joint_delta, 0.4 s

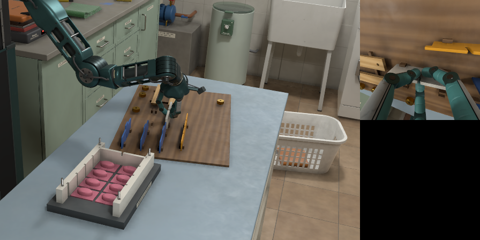R joints 3 35 76 54 -99 125, 552 101 43, -14 26 -96, -33 -92 -20, 9, tips 0 -8 153, 11 6 153, -15 9 153. Torso joints 673. Base. Camera 984 -1466 800, -22 87 -44, 96 28 8

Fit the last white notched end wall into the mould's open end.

R500504514502489514491t500506496i489494494m513493493 B500500500
